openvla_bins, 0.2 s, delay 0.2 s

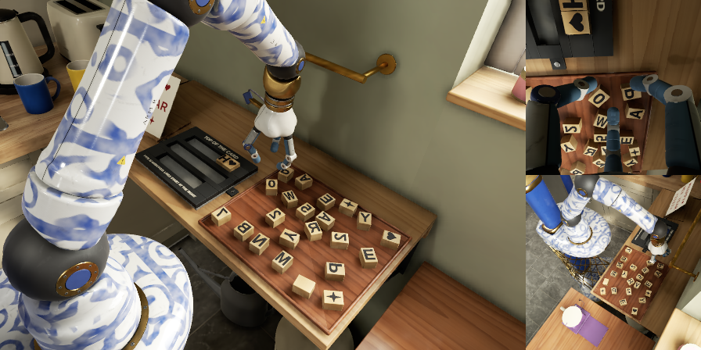R 18 -43 864, -9 68 72, 97 -11 23, 48, tips 0 -32 146, 28 16 146, -28 16 146. Base. Camera 605, 4 -76 -65

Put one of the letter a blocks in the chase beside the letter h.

146 131 128 128 166 192 87 128 128 128 128 128 128 128 128 128 128 128 128
